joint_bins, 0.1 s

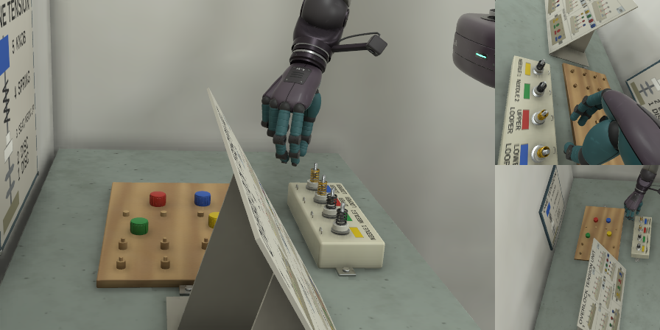R joints 39 51 13 122 -107 -28 16, 384 -36 96, 0 0 -100, 48 88 0, 33, tips 14 23 124, 24 71 125, 6 71 125, -10 41 66, -21 40 59. Torso joints 842. Base. Camera 511 1062 423, -4 -95 -30, -100 3 5

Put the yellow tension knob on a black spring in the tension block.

113 134 125 112 115 122 143 88 128 128 128 128 128 128 128 128 128 128 128 128 128 128 128 129 128 128 128
